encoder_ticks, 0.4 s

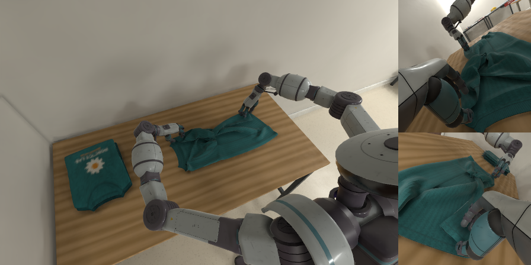R joints 102 37 -89 63 120 -71 -85, 819 -204 31, 1 -1 -100, -20 98 -1, 36, tips 21 30 153, 30 86 154, 6 86 154. L joints 72 44 -39 67 108 -75 -77, 802 310 38, 6 -30 -95, -17 94 -30, 36, tips 21 -29 153, 30 -86 154, 6 -86 155. Torso joints 449. Base. Camera 99 501 1080, 53 -26 -81, -40 -92 3
3204,2470,1038,2764,3418,1239,1077,36,21,30,153,30,86,154,6,86,154,2868,2544,1602,2810,3280,1189,1170,36,21,-29,153,30,-86,154,6,-86,155,449,0,0,2048

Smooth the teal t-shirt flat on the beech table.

3199,2468,1039,2760,3417,1241,1074,36,21,29,153,30,86,154,6,86,154,2865,2541,1602,2807,3278,1192,1166,37,21,-29,153,30,-86,154,6,-87,154,449,0,0,2048
